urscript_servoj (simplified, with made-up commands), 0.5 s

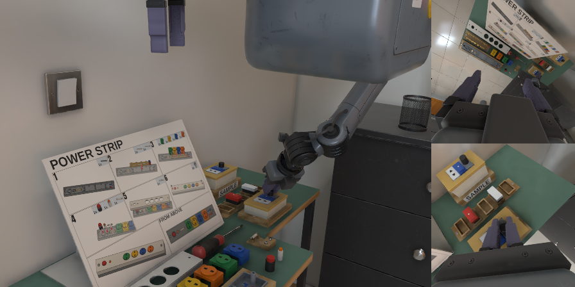R joints 1 68 -75 111 38 -56 -94, 301 -423 69, 53 -36 -77, -56 -83 0, 17. L joints 130 13 -103 122 -62 32 -134, 323 -7 489, -2 -5 -100, 39 -92 3, 94. Torso joints 691. Base. Camera -194 589 549, 54 -79 -30, -82 -57 4
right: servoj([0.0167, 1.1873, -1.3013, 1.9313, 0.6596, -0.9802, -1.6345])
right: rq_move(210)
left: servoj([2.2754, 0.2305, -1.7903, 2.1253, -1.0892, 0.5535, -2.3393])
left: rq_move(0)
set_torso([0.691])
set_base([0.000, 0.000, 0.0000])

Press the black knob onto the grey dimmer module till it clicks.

right: servoj([0.0170, 1.1972, -1.2876, 1.9404, 0.6140, -0.9885, -1.6063])
right: rq_move(172)
left: servoj([2.2776, 0.2319, -1.7891, 2.1250, -1.0905, 0.5563, -2.3403])
set_base([0.000, 0.000, 0.0001])
